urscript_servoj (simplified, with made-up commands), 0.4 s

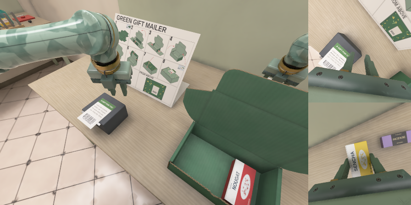R joints 103 60 -92 77 99 -92 92, 629 -486 857, 25 -25 -94, -70 -72 0, 55. L joints 108 36 -87 111 122 -113 111, 518 134 913, 17 1 -99, -1 -100 -1, 30. Torso joints 200. Base. Camera 206 3 1228, 65 2 -76, 3 -100 0
right: servoj([1.7942, 1.0386, -1.6001, 1.3513, 1.7203, -1.6121, 1.6128])
right: rq_move(128)
left: servoj([1.8913, 0.6275, -1.5119, 1.9335, 2.1254, -1.9648, 1.9352])
left: rq_move(186)
set_torso([0.200])
set_base([0.000, 0.000, 0.0000])

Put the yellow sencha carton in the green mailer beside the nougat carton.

right: servoj([1.7592, 1.1772, -1.5170, 1.5809, 1.7654, -1.5225, 1.1308])
right: rq_move(136)
set_base([0.000, 0.000, 0.0004])
